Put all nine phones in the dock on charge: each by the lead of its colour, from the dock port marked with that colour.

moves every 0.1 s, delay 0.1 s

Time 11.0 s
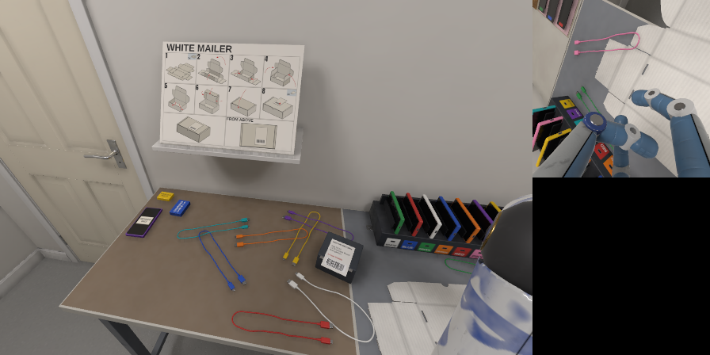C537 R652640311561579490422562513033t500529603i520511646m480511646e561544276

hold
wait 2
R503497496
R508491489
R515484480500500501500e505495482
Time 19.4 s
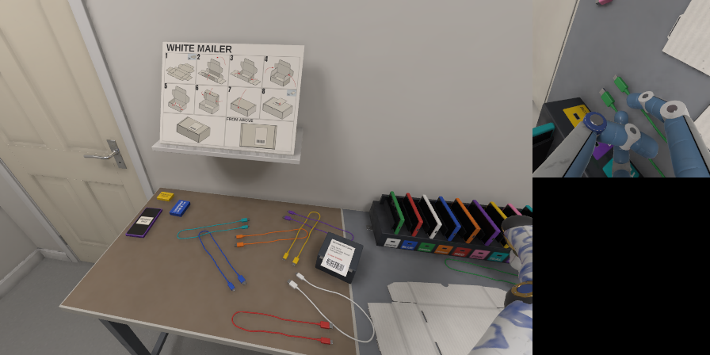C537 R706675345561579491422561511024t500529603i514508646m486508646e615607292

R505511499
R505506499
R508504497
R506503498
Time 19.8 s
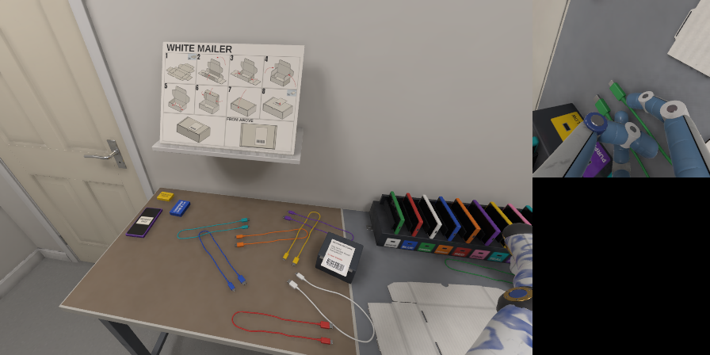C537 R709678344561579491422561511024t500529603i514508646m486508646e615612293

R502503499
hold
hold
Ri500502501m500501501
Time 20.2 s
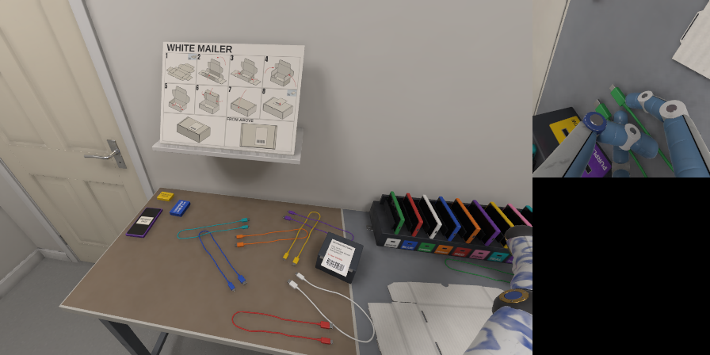C537 R709679344561579491422562511023t500529603i513507646m487507646e615612293

Rm500502502
Ri494499500m506498500
Ri489496495m511496494
Rm510496495
Ri493497496m507497495
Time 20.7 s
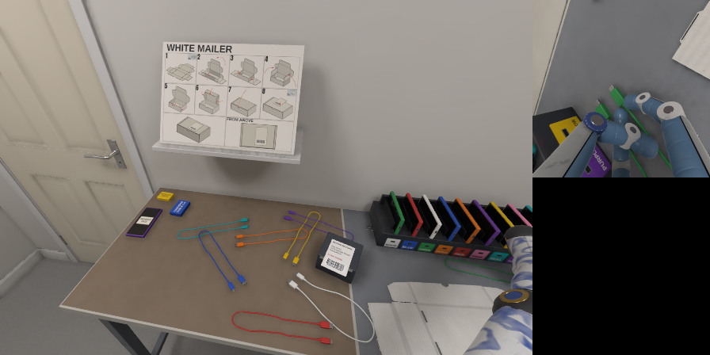C537 R709679344561579491422561511014t500529603i507505645m493504644e615613293

Ri495499498
Rt500499498m506499498
hold
Rt500499498
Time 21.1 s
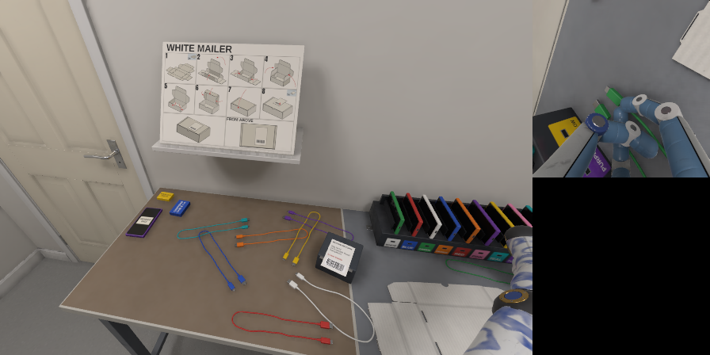C537 R709679344561579491422561511013t500528601i507504644m493503644e615613293

Ri495500498
Rm505499497
hold
hold
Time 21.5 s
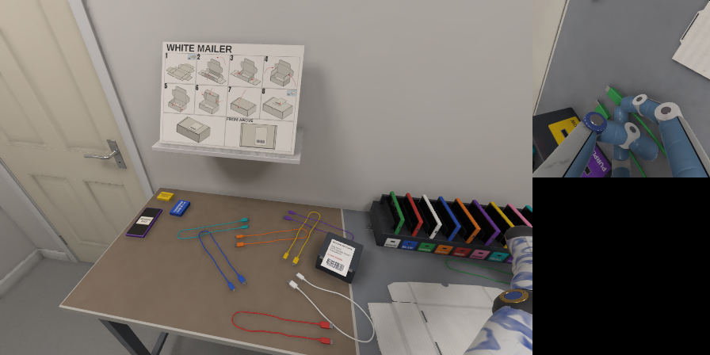C537 R709679344561579491422561511012t500528600i507504644m494503644e615613293

R500497500t500501501
R500494500t500500499
R500490500t500500498
R500487500
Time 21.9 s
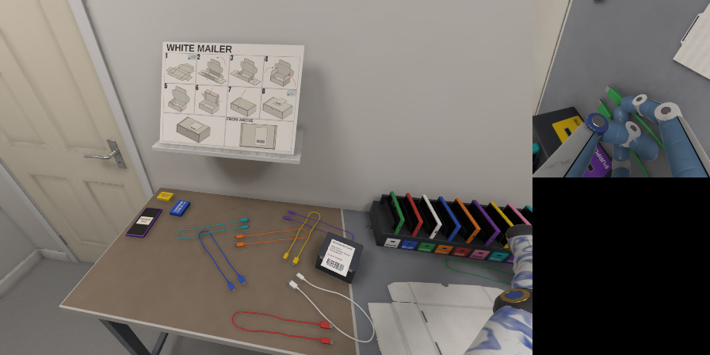C537 R709677344561579491422561511012t500528599i507504644m494503644e615611293

R500488500
R500492500t500500501
R500496500
hold
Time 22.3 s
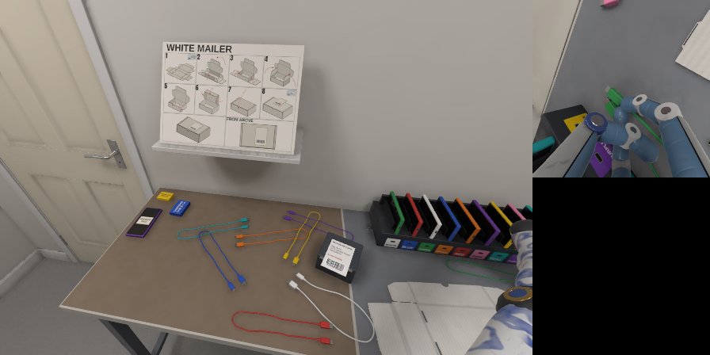C537 R709673344561579491422561511013t500528599i507504644m494503644e615609293

hold
hold
R500497500
R500494500
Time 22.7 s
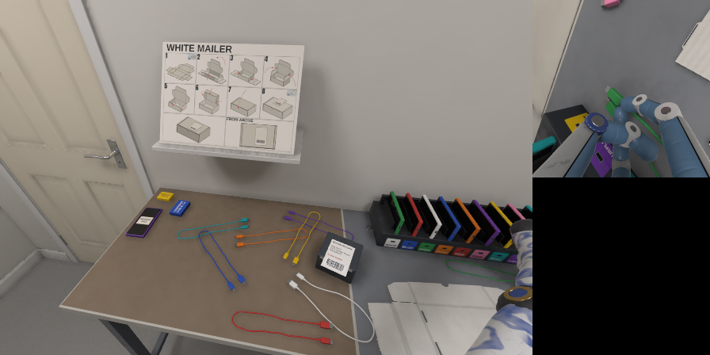C537 R709672344561579491422561511012t500528600i507504644m494503644e615609293

R500488500
R500481499
R500473499
R499467500
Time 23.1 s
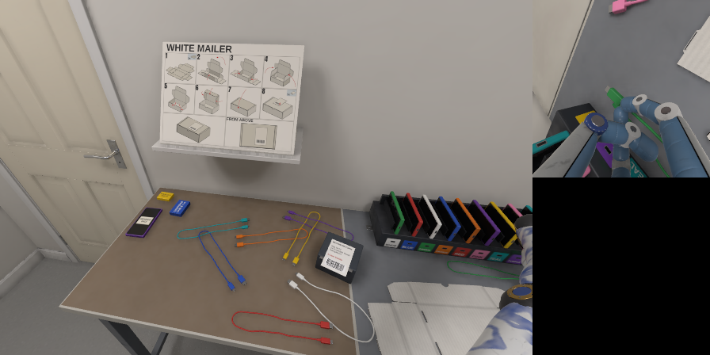C537 R709665344561579491422562511013t500528600i507504644m494503644e614606292

R495462500500498499500
R490458499501494498500
R484454495502490497500
R479451495503488496500
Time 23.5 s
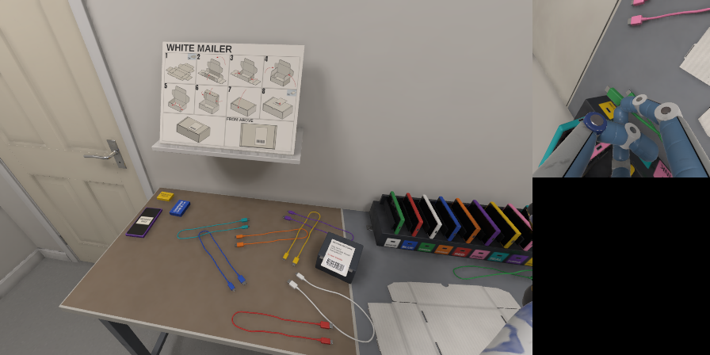C537 R705647344564577498423564505012t500528600i507504644m494503644e613589284

R476450495503486496500
R475449495503485495500
R475449494503485495500
R475450495502486496500
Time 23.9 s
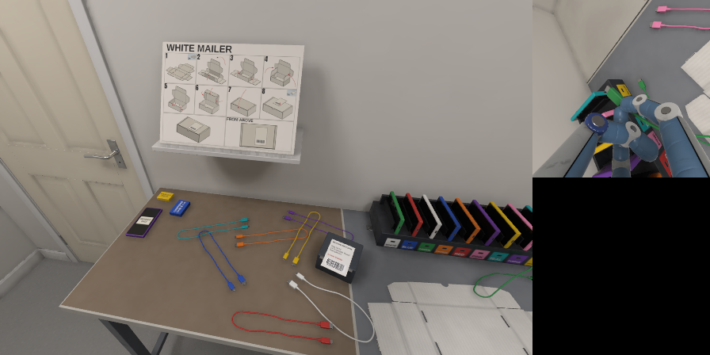C537 R694623342569571517430571491013t500528600i507504644m493503644e605567268

R476450495502486496500
R476450496503485495500
R476449495503485495500
R476448495503485495500
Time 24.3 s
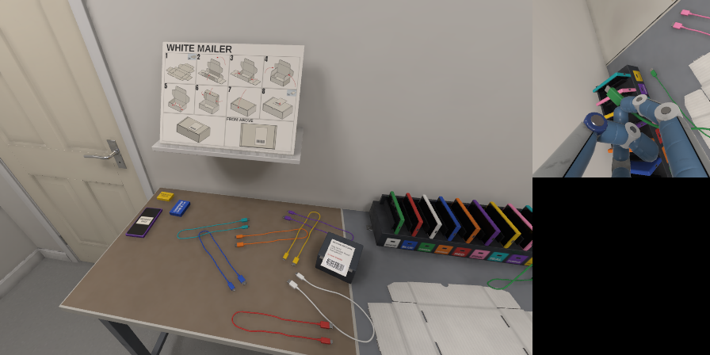C537 R685604340569565532437575481013t500528600i507504644m493503644e593554255

R477449496503485495500
R477449496503485495500
R477449495503485495500e487494470
R477449495503485495500e492499470
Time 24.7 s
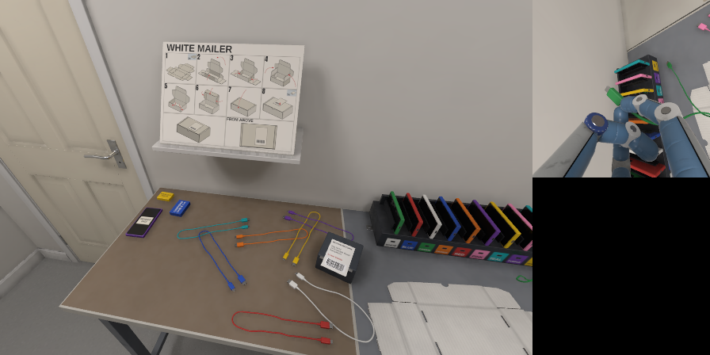C537 R674582339565559549448581472012t500528600i507504644m493503644e584548244

R478448495503485495500e496501472
R479450496503485496500e500503475
R483459496503488497500e503505480
R489472496503492497500
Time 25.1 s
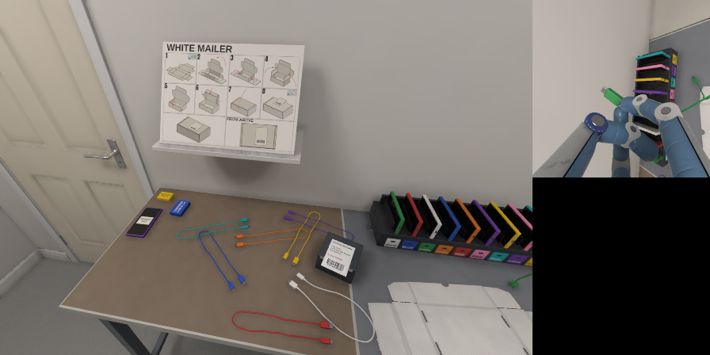C537 R665563338557553563460585465012t500528600i507504644m494503644e583548234

R495484498
R499493500501498500500
hold
R500500500
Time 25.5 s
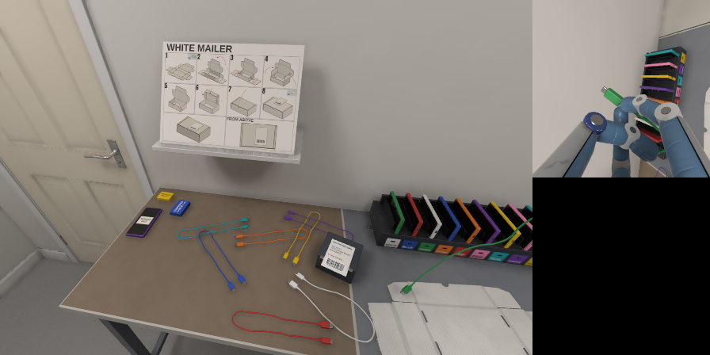C537 R663558337555551566462586465012t500528600i507504644m494503644e584549232

hold
hold
R501500500
hold
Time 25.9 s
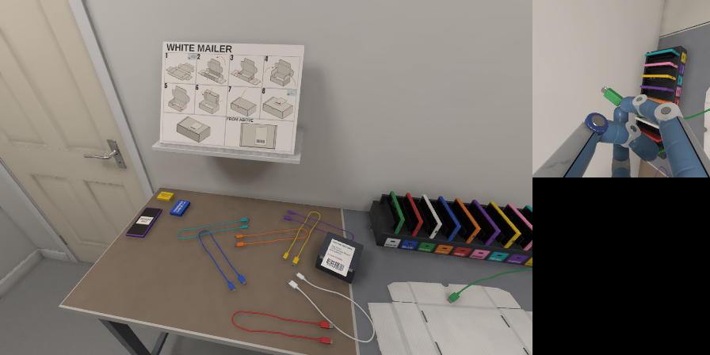C537 R663558337555551566462586465012t500528600i507504644m494503644e584549232

R499499501
R492497506500498499500
R477492515499493499500e508505498
R460483522499488498500e518511496
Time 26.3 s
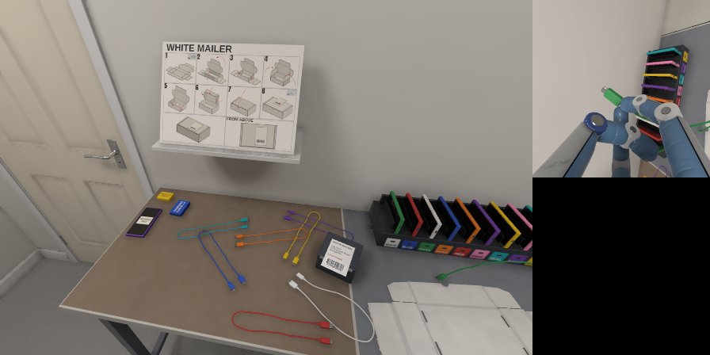C537 R659557340553551568465586463012t500528600i507504644m494503644e585550232

R450473522501486497500e522515496
R447465515502487495500e523517497
R455463505504489495500e523517498
R468468498505492496500e519515498
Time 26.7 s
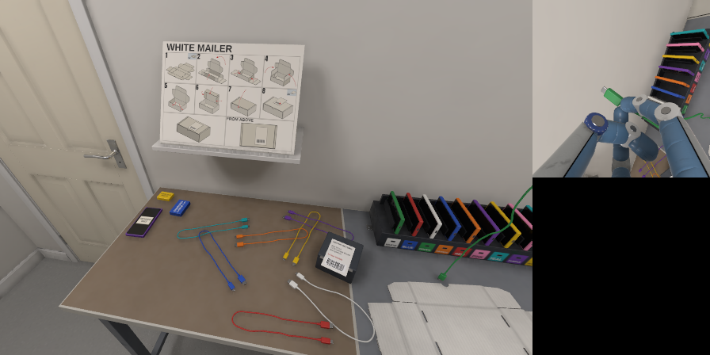C537 R638543347543546578478589460012t500528600i507504644m494503644e594556230

R481478496504495498500e513510499
R492490498e506505500
Re502502500
R500500500
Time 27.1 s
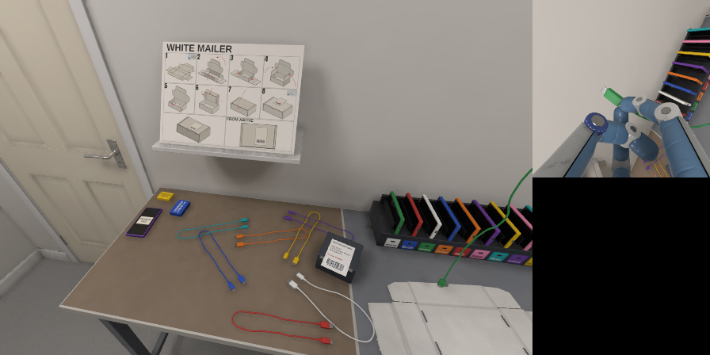C537 R633537346540542581481591462012t500528600i507504644m494503644e597559230

hold
hold
hold
hold
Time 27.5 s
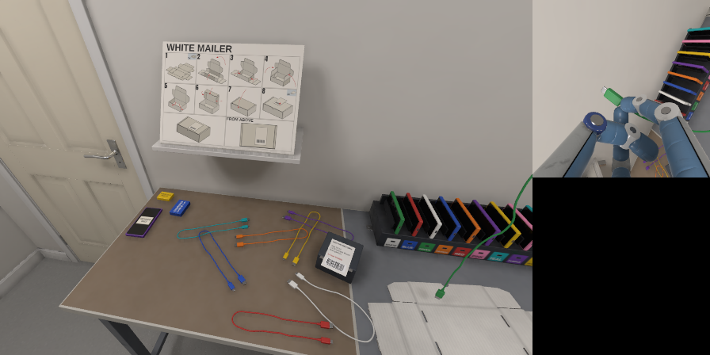C537 R633537346540542581481591462012t500528600i507504644m494503644e597559230

hold
hold
hold
hold
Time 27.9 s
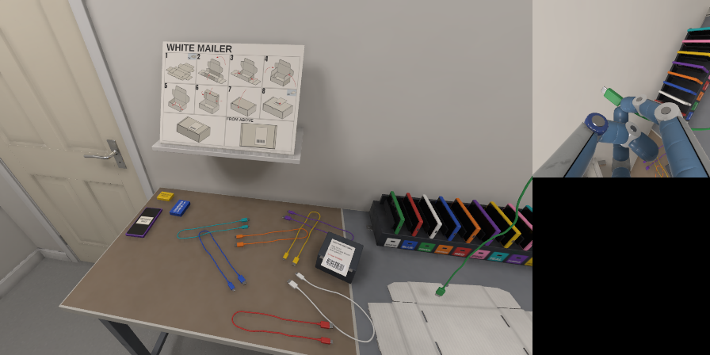C537 R633537346540542581481591462012t500528600i507504644m494503644e597559230

hold
hold
hold
hold
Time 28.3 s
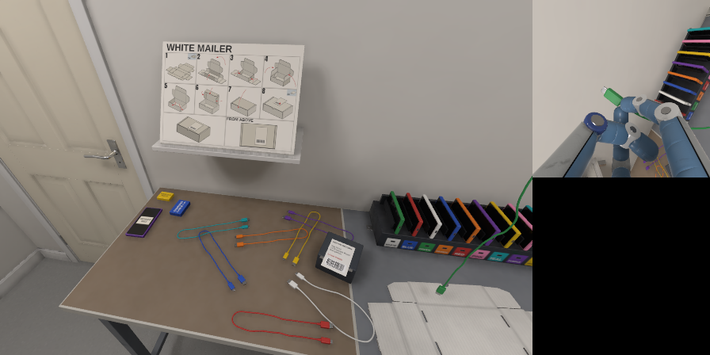C537 R633537346540542581481591462012t500528600i507504644m494503644e597559230

hold
hold
hold
hold
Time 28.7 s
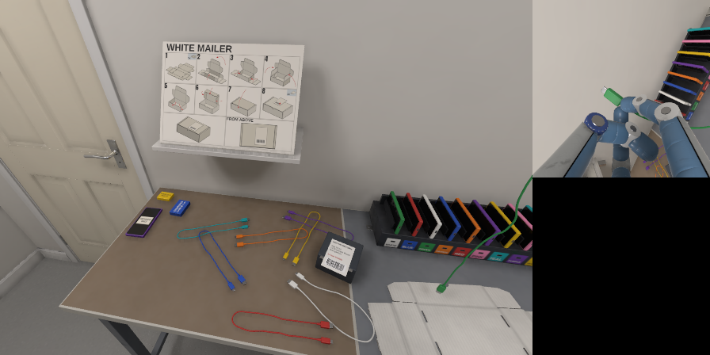C537 R633537346540542581481591462012t500528600i507504644m494503644e597559230

hold
hold
hold
hold
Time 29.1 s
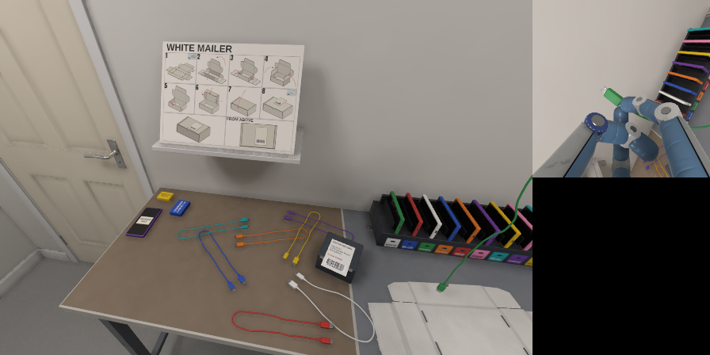C537 R633537346540542581481591462012t500528600i507504644m494503644e597559230

hold
hold
hold
hold
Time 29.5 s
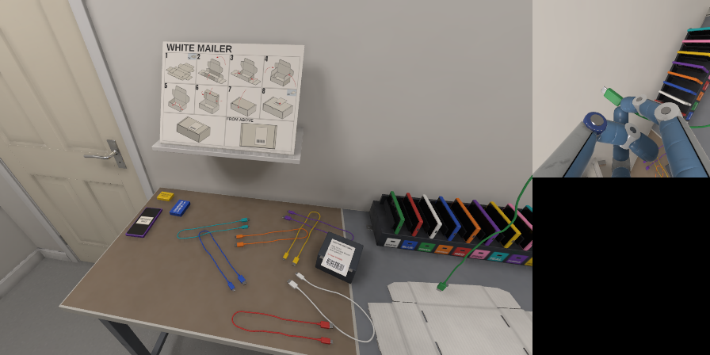C537 R633537346540542581481591462012t500528600i507504644m494503644e597559230

hold
hold
hold
hold
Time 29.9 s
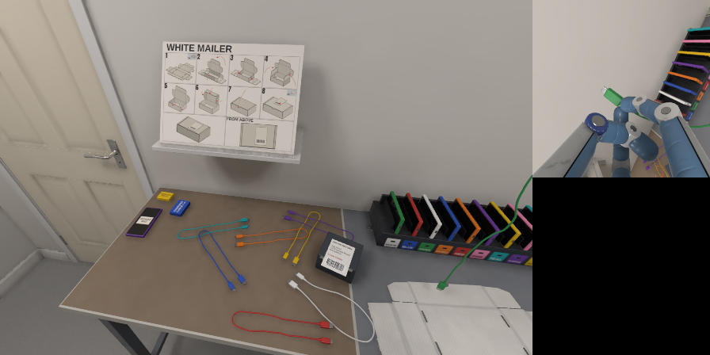C537 R633537346540542581481591462012t500528600i507504644m494503644e597559230

hold
hold
hold
hold
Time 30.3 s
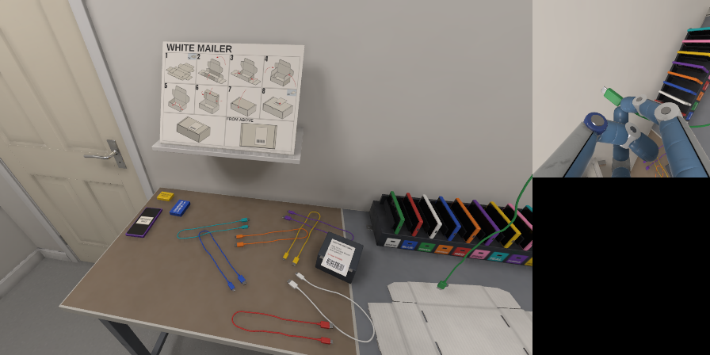C537 R633537346540542581481591462012t500528600i507504644m494503644e597559230

hold
hold
hold
hold
hold
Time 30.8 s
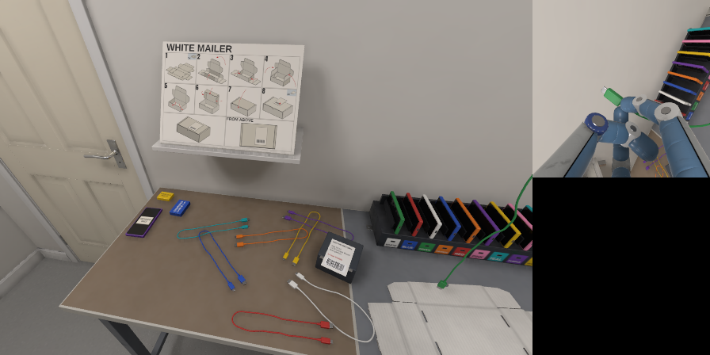C537 R633537346540542581481591462012t500528600i507504644m494503644e597559230

hold
hold
hold
R499504500
R498509500
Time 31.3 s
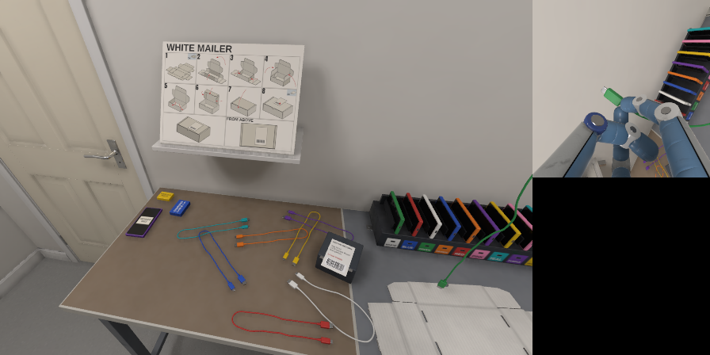C537 R633538346540542581481591462012t500528600i507504644m494503644e597559230

R497517499
R495524498
R494528496499499500500
R493528492
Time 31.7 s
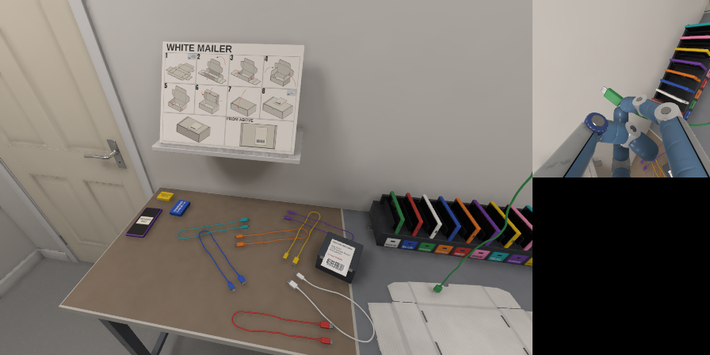C537 R630549344540543581481590462012t500528600i507504644m494503644e598562224

R494524485498500501500
R494519479497501502500
R495515476496502502500
R495514474495502503500
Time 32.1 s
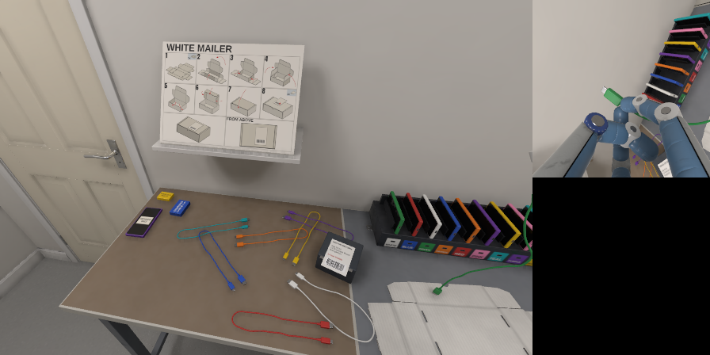C537 R628556337540546579479589459012t500528600i507504644m494503644e597565215

R495515473494502503500
R495517471493502504500
R495521469491502506500
R494524468488502507500
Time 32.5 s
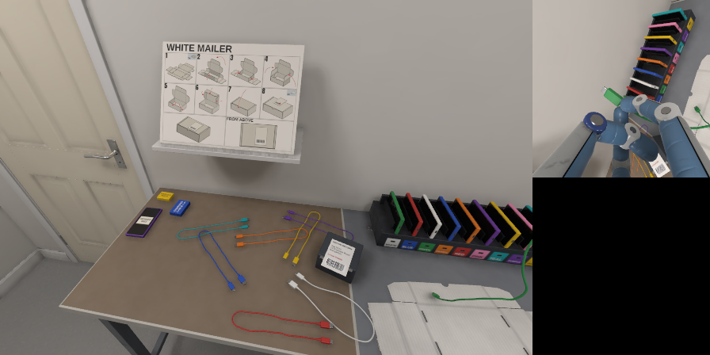C537 R626564324540555573473583452012t500528600i507504644m494503644e595569207

R494528469486502507500
R493532471486501507500e494503489
R492537478488497507500e499508490
R492541487489492505500
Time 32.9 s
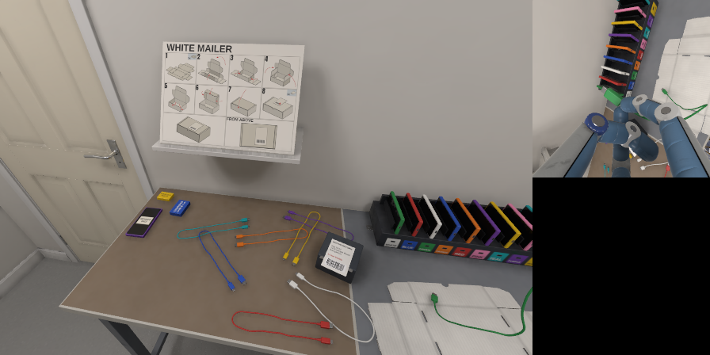C537 R623578311534571561466570438012t500528600i507504644m494503644e594572202

R491546498491488504500
R489549506493485503500
R488550510494483502500
R489550510495483502500
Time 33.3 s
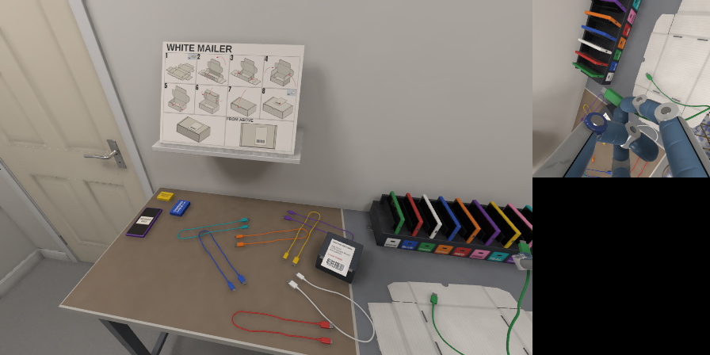C537 R618599312519579559478561424012t500528600i507504644m494503644e601581201

R489551510496483502500
R488550509496483502500
R487549506496483501500
R487548502498484501500
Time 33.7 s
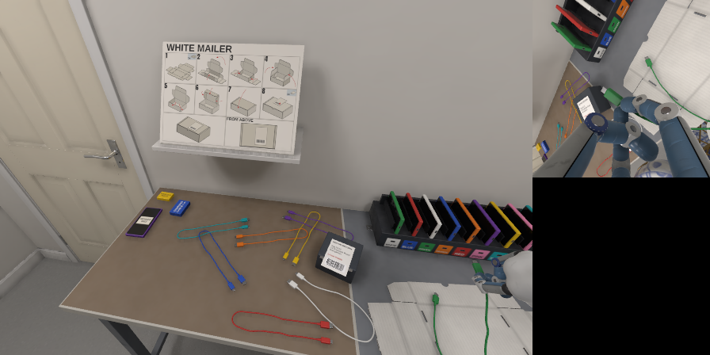C537 R611624316500583556499556417012t500528600i507504644m494503644e609593203

R486546495500486501500
R485544490501486500500
R484544488502487500500
R484543487502487501500
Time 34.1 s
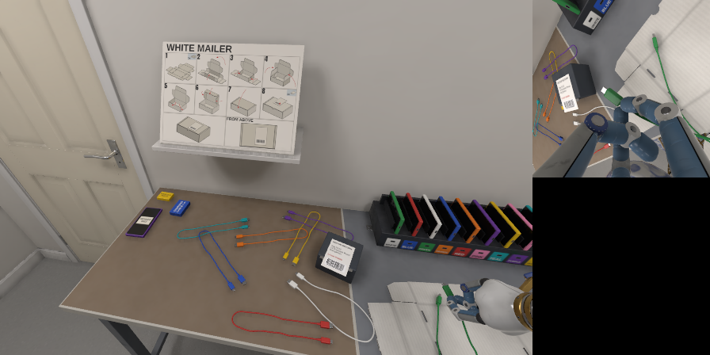C537 R604643312488581557515558420012t500528600i507504644m494503644e611609198

R484543486502487501500
R485543487502487500500
R486540490502489500500e492537492
R489536495501491500500e495532497
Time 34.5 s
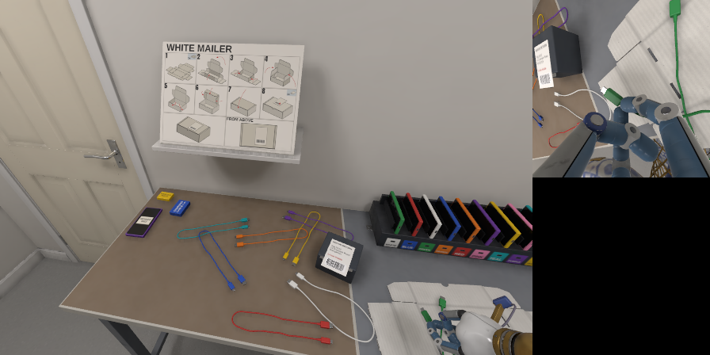C537 R598661308477579557529561426012t500528600i507504644m494503644e607626193

R494530502501493500500
R497524508500496500500
R500518513
R502514515
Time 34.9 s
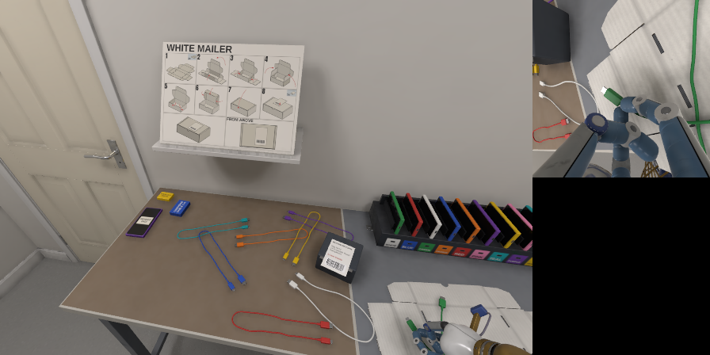C537 R597670311474579556532562428012t500528600i507504644m494503644e609633195

R503512513500500500500
R502512509
R501510505
R500508502e500507502
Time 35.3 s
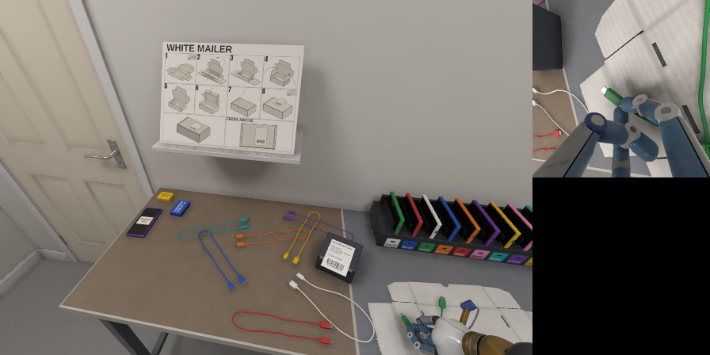C537 R597676315474579556532562428012t500528600i507504644m494503644e611635199

R500505500
R500503500
R500501500
hold
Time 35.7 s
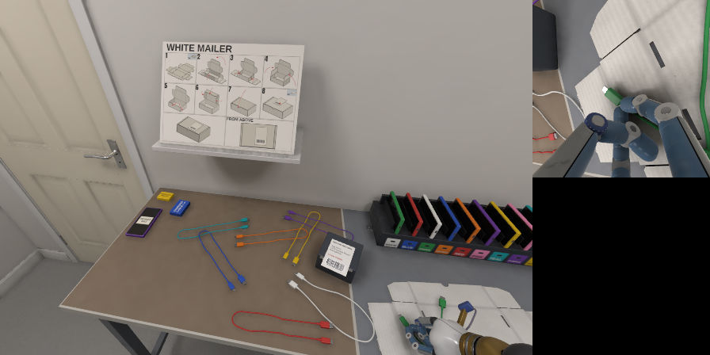C537 R597677315474579556533562428012t500528600i507504644m494503644e611636199

hold
R500500500t500500499i506503500m494503500
hold
Ri506503500m494503500
Rt500500501i505503501m494504502
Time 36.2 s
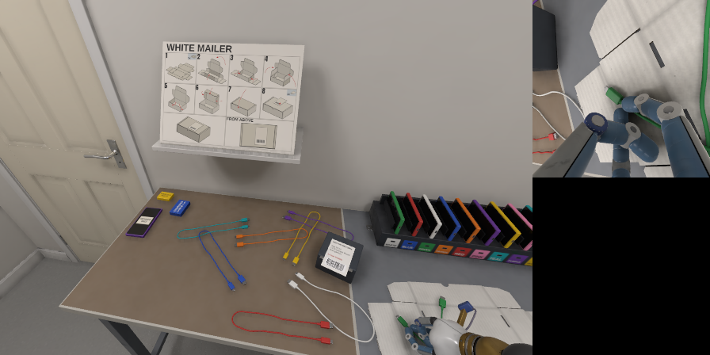C537 R597677315474579556532562428018t500528599i511506644m489506644e611636199

Ri502502502m497502502
Rt500500502i501501502m499501502
Rt500500502
Ri500500501m501500501
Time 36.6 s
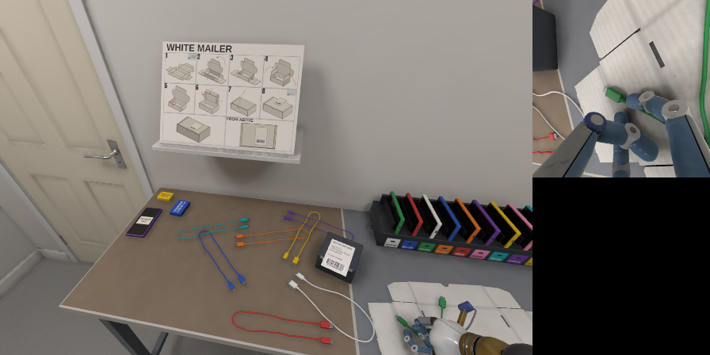C537 R597677315474579556532562428023t500528601i513508646m486508646e611636199

Rt500500498i500500502m501500502
Ri499500502m502500502
hold
Ri500501501m500502501
Ri501502500m499503499
R500498501
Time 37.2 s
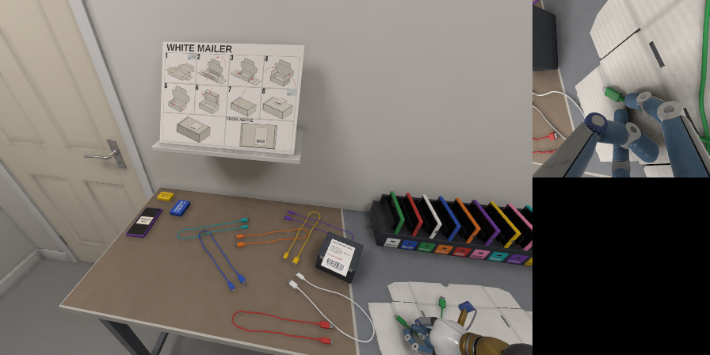C537 R597677315474579556532562428021t500528599i512507647m488506648e611636199

R500495501t500500502i501501499m498501499
R500490500
R500486500t500500502m499499500
R500488500t500500502
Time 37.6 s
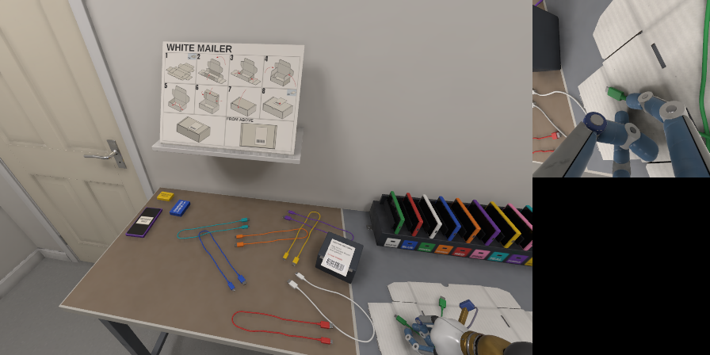C537 R597674315474579556532562428023t500528601i513508646m486508646e612634199

R500492500
R500496500
hold
hold
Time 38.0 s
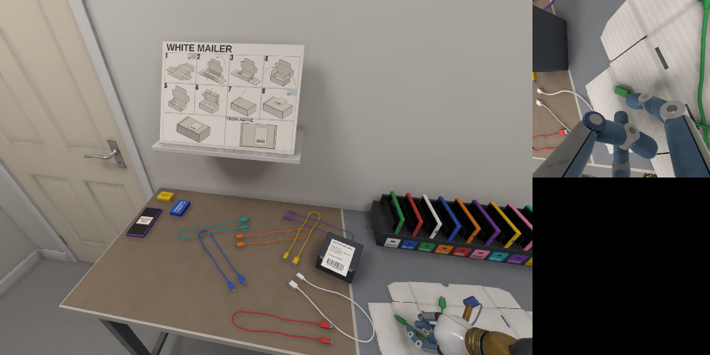C537 R597671315474579556532562428023t500528602i513508646m486508646e612632199

hold
hold
R502500500499501500500
R506500500496506501500
R512500501492513501500e507475507
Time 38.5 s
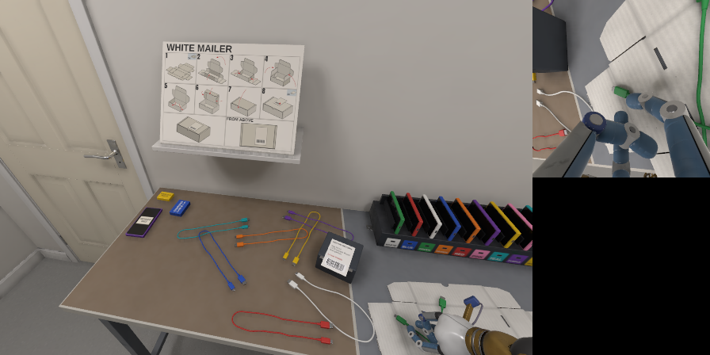C537 R599671315476580555530560426023t500528602i513508646m486508646e613631200

R519498502489519502500
R525495504488524501500e509446515
R529492506489528500500e506436518
R529488507491531499500e500432523
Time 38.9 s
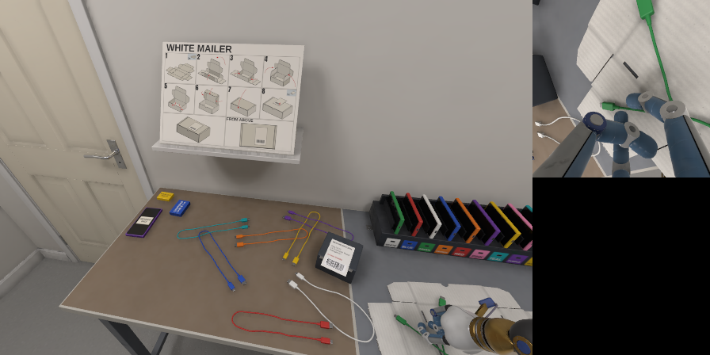C537 R609670316492588546501546411023t500528602i513508646m486508646e616610206

R529483509494531497500e496437525
R527480511496529496500e492442527
R523479512499526496500e489449526
R516481511501520496500e489461521
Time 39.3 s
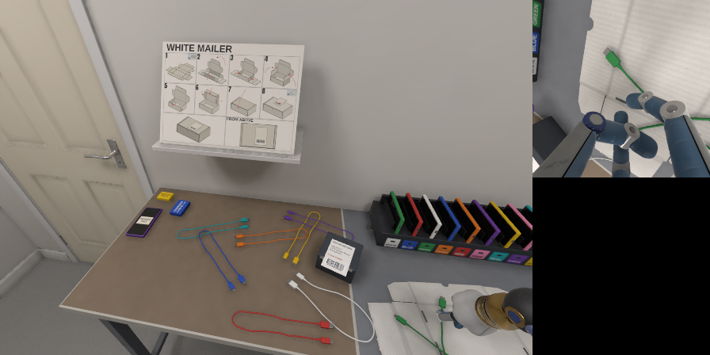C537 R622661321516591539462542418023t500528602i513508646m486508646e613585217

R511486508501514497500e491474514
R506493504501507498500e495487508
hold
R500499500
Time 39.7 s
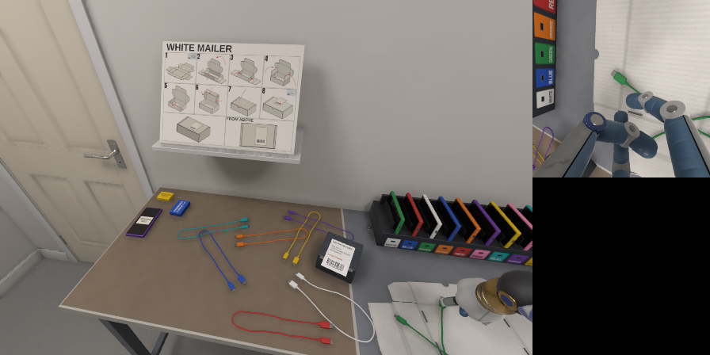C537 R625658323522590538456544422023t500528602i513508646m486508646e611578221

R500500500500500500500
hold
R499502500
R499507500
R500514500
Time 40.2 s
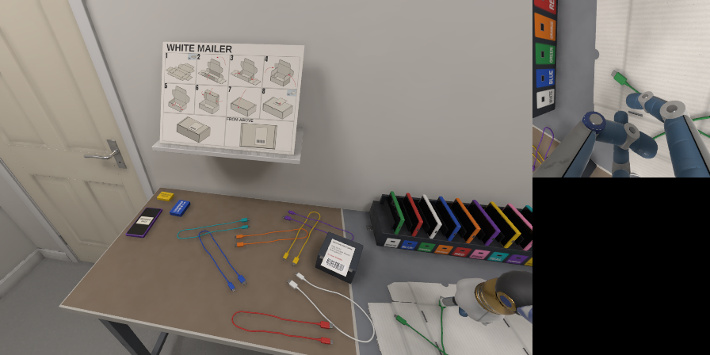C537 R624659323522590538456544422023t500528602i513508646m486508646e611578221

R500523500
R500526499
R500521500
R500513500
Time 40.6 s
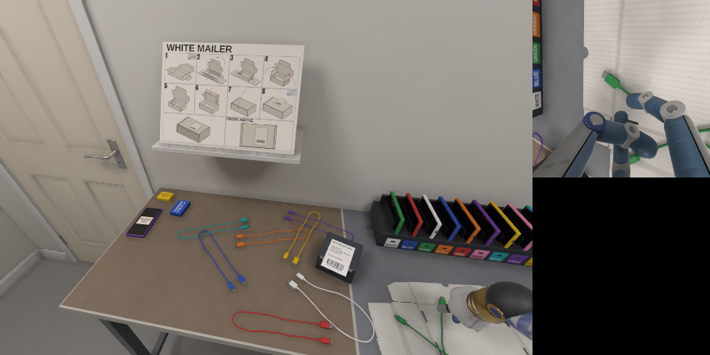C537 R624670323522590538456544422023t500528602i513508646m486508646e614581224

R500506500
hold
hold
hold
R502502504501501499500
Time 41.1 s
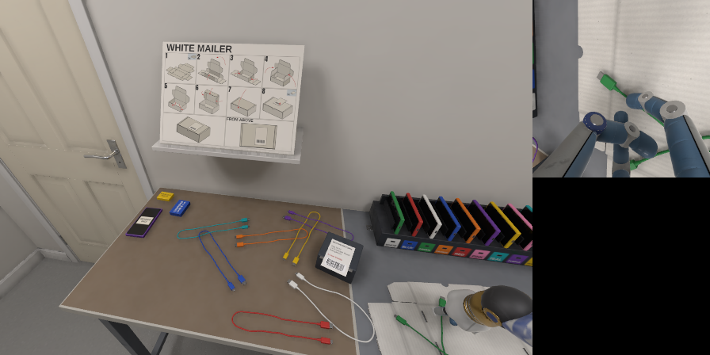C537 R624670323522590538456544422023t500528602i513508646m486508646e614582224

R504505508503502499500e506510503
R505508510504502498500
R505510510504502498500
R503510508503501498500
